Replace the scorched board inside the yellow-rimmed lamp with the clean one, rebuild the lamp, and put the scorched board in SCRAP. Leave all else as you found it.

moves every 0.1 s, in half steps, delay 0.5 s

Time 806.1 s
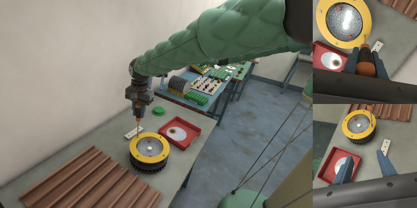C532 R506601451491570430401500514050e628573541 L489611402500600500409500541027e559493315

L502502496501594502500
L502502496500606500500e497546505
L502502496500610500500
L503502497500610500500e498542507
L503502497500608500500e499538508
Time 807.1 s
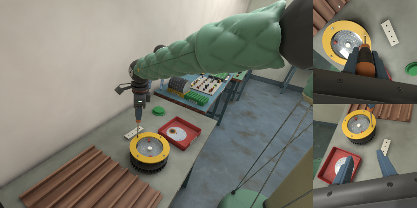C532 R506601451491570430401500514050e627574541 L489613402500600500510500599027e559501311

L503502497500608500500e499536514
L503502497500608500500
L503502497500608500500e498532517
L503502497500610500500
L503502497500608500500e500528516
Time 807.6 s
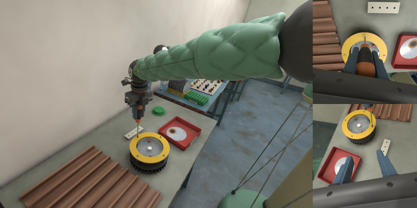C532 R506601451491570430401500514050e627574541 L489613402500600500584499555027e559504309

L503502497500608500500
L503502497500610500500e498532517
L503502497500610500500e498526520
L503502497500604500500
L503502497500568500500
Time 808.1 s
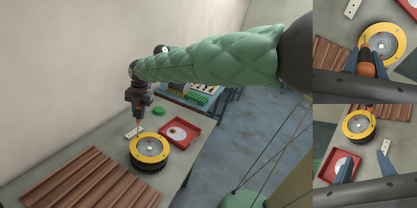C532 R506601451491570430401500514050e627573541 L489613402500600500588500453027e559508307

hold
hold
L503502497500504500500
hold
L503502497500502500500
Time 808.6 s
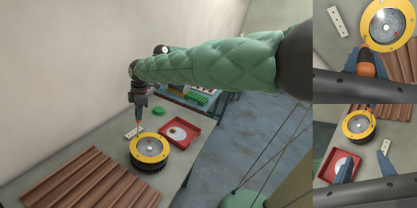C532 R506601451491570430401500513050e627573541 L489613403500600500522500403027e559511306

L503500497500494500500
L503494497500488500500
L503480497500490500500e500498516
L504464499503496500500
L509456511511504501500
L517464525521510501500
L523486535528516500500
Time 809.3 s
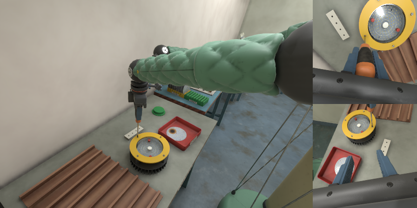C532 R506601451491570430401500514050e627573541 L489613403500600500523500403027e559511306

L524508542532518502500
L527520545535518502500e507566487
L527520545535518502500e508568488
L524516542535518502500e508572494
L529518546537518501500
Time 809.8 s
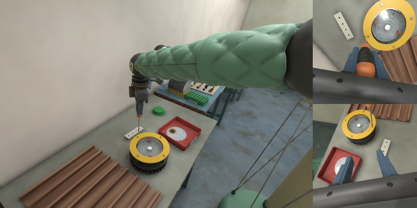C532 R506601451491570430401500514050e628573541 L491606406500600510521510403027e560510300

L527514543537518501500
R502500493 L527516543535518502500
R499522473 L527514543537518504500
R496540457 L527514540534516504500e520588512
R498532463 L518508522521510501500
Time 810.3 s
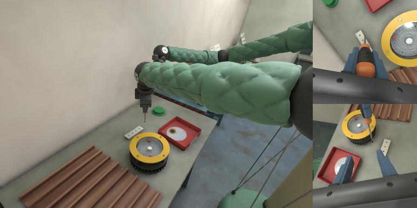C532 R506601451491570430401501514050e628574541 L497611419502592539504539408027e563524293

hold
L503496500
L504496499501500502500
hold
hold
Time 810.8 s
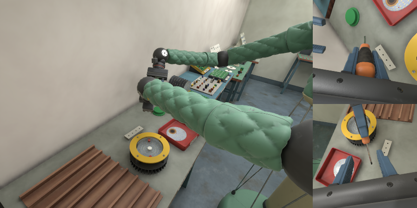C532 R506607445491570429401501513050e626577537 L503616430509576564490565425027e567543291

R496522470
R493546447501502502500
R494554438
R492546449
R497532464
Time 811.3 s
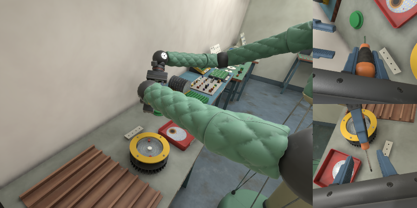C532 R506607445491570430401500514050e626577537 L503616430509575566489567426027e568544291

R500520477
R501506489
hold
hold
R502498499500500500494
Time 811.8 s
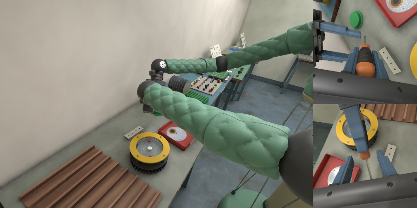C532 R503619433490571430401500514050e623583529 L503616430509575566489567426027e568544291

hold
hold
R503496497500500500494
hold
R503496497501500502494
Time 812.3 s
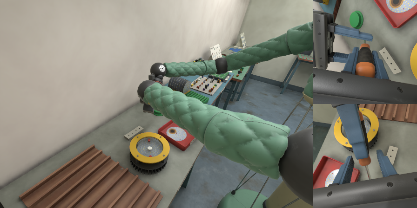C532 R503620431490571430401500514050e622584528 L503616430509575566489567426027e568544291

hold
R502496499500500500494
hold
R502496499500500500494
L503496497
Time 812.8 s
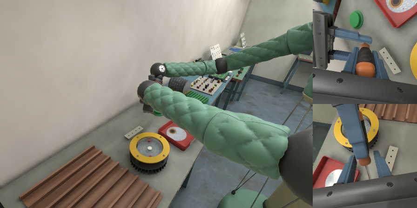C532 R503621431490570430401500514032e622584528 L503616430509575566489567426027e568544291

hold
hold
R502496499500500500494
hold
hold
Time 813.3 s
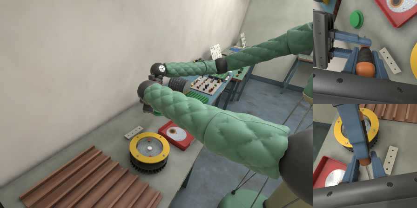C532 R503621431490570430401500514024e622584528 L503616430509575566490567426027e568544291

L503496497500500500528
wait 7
L499466473
L496436444e500476469
L491418425500500500500e503464453
R502498499503502500500 L495424424e508472455
R496508511509512495500 L494440417e512484454
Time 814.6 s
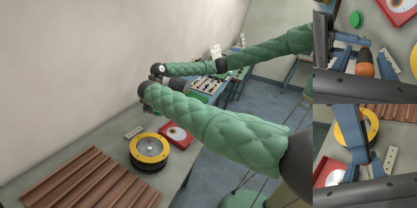C532 R503621431490570430401500514024e622584528 L503616430509575566490567426055e568544291

R489518524517522489500 L496458406e520492445
R486522530519526485500 L497474402e524500444
R484522531519528485500 L498478399e526500446
R486524530520528486500 L499480398e525500449
R487524531521528485500 L499478398e528500449
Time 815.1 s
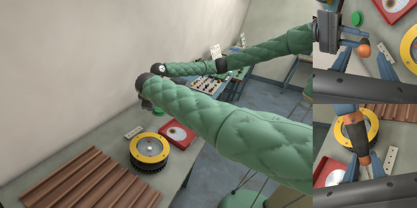C532 R503621431489571431401500515024e622584528 L501600415509575566490567426055e570534275

R487522529521526485500 L501478399e528500452
R487520529520526486500 L500480408e526498459
R488524530521528485500 L501486438e513506481
R488522533520528486500 L502494480e498510507
R488522533520528486500
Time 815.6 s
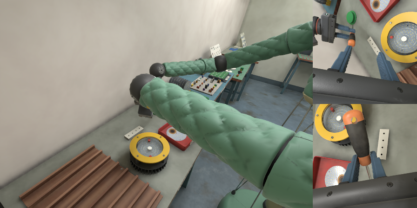C532 R499628440484584447408508539024e619580529 L500594389509575566490566426055e579531256

R489526534520528484500 L501498502
R490520532519526485500
R490520532520526486500
R491520530521528485500
R490520529521528485500
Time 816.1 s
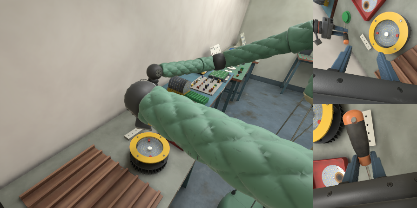C532 R495635448486594468423510563024e614577527 L500591374509575566490567426055e584530248

R490520529520528486500
R491520530517532486500
R495510519512560490500
R501500507506590495500e484514464
R503496500502604499500
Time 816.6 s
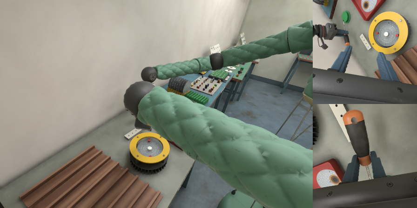C532 R492642456494599488442506581024e607575521 L500591374509575566490567426055e584530248

R502496499498608501500
R504498499500610500500
R503498500500608500500e495524465
R502496499500608500500
R502496499503610500500
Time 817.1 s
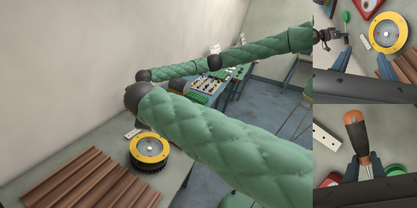C532 R490646461501600500493500600024e605577515 L500592374509575566490567426055e584530248

R503498500502608499500
R503498500500608500500e494526461
R503496500501610502500
R503496500501608502500
R503496500500608500500
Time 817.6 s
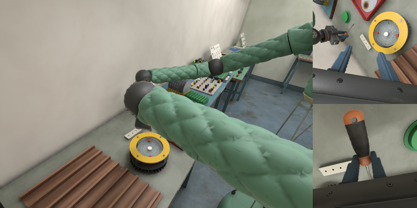C532 R490645461500600499580500561024e608585510 L500591374509575566490567426055e584530248

R503502500500602500500e492522452
R494516505502564499500
R489536509500526500500
R486546511
R487548513
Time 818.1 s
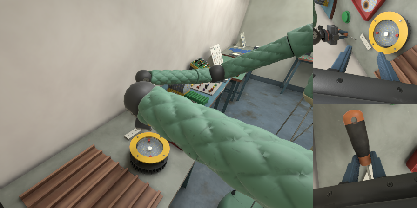C532 R490645461500600500594500467024e611594503 L500591374509575566490567426055e584530248

R486544511
R487544513
R493534508
R500526503
R503512500
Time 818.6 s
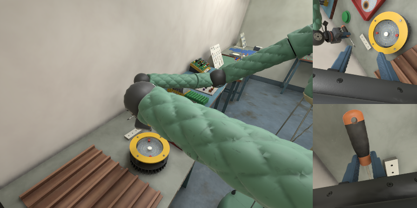C532 R487654463501600500575499433024e610596497 L500591374509575566490567426055e584530248

hold
hold
hold
hold
R501496502 L503498503
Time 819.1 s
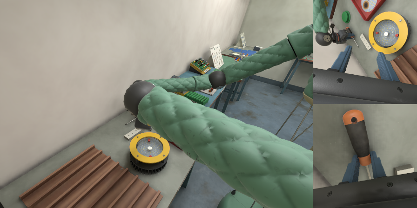C532 R485664465501600500575500434024e609597494 L500591374509575566490567426055e584530248

L501498504
R501496502
L503496503
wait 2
R503496500500500500526
hold
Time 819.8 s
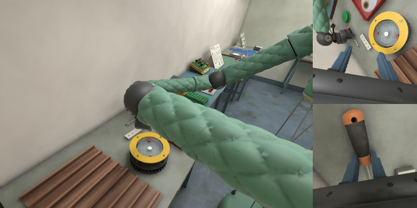C532 R484664465500600500575500434024e608597494 L500592374509575566490567426055e584530249

hold
hold
hold
hold
R501474502
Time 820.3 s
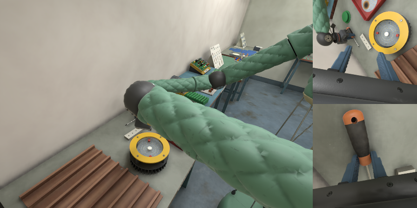C532 R484664465500600500575500434048e608597494 L500591374509575566490567426055e584530249

R503452503e481482502
R505434506e483478511
R512430511
R518422519500500500500
R523420525
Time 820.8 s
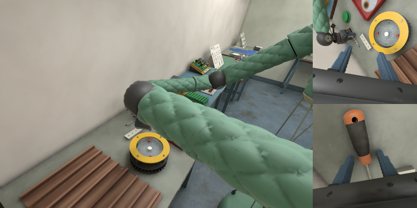C532 R484663465501600500575500434050e608596494 L500592374509575566490567426055e584530249

R525416531
R524424527e497480525
R518450519
R508482507
hold
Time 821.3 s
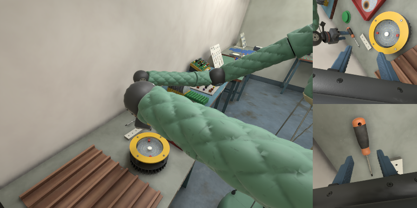C532 R487644468500600500575500434050e610594503 L500591374509575566490567426055e584530249

hold
hold
hold
hold
R503496500
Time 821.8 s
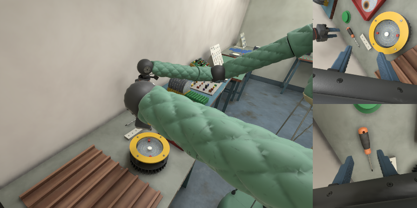C532 R490634472500600500575500434050e612592508 L500591374509575566490567426055e584530249

hold
hold
hold
hold
hold
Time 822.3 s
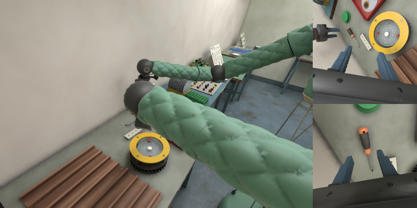C532 R490634472500600500575500434050e612592508 L500591374509575566490567426055e584530249

hold
hold
hold
hold
hold
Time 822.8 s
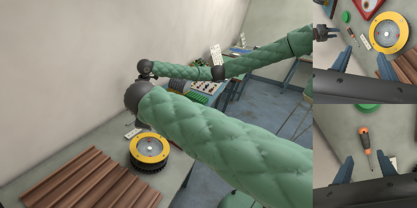C532 R490634472500600500575500434050e612592508 L500592374509575566490567426055e584530249

done
